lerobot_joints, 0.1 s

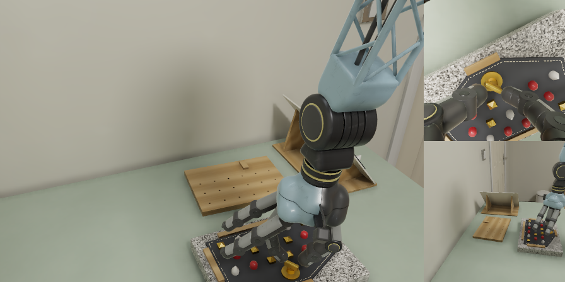R joints 30 36 12 129 -4 13 -64, 547 -143 90, 8 8 -99, 67 74 12, 17, tips 0 -21 176, 30 120 162, 0 19 178, -30 124 157. Torso joints 595. Camera 204 274 640, 71 -49 -52, -57 -82 0
{"j1.pos": 29.9, "j2.pos": 36.1, "j3.pos": 11.9, "j4.pos": 128.7, "j5.pos": -4.4, "j6.pos": 12.9, "j7.pos": -64.1, "grip.pos": 11, "thumb_x.pos": 0.0, "thumb_y.pos": -21.1, "thumb_z.pos": 175.6, "index_x.pos": 30.3, "index_y.pos": 119.5, "index_z.pos": 161.5, "middle_x.pos": 0.0, "middle_y.pos": 18.9, "middle_z.pos": 178.1, "ring_x.pos": -30.3, "ring_y.pos": 124.1, "ring_z.pos": 157.1, "t1.pos": 595.0}

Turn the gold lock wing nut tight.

{"j1.pos": 36.6, "j2.pos": 38.6, "j3.pos": 19.3, "j4.pos": 126.0, "j5.pos": -16.6, "j6.pos": 18.5, "j7.pos": -82.7, "grip.pos": 11, "thumb_x.pos": 0.0, "thumb_y.pos": -21.1, "thumb_z.pos": 174.9, "index_x.pos": 30.3, "index_y.pos": 124.8, "index_z.pos": 157.3, "middle_x.pos": 0.0, "middle_y.pos": 18.4, "middle_z.pos": 178.1, "ring_x.pos": -30.3, "ring_y.pos": 124.3, "ring_z.pos": 156.9, "t1.pos": 595.1}
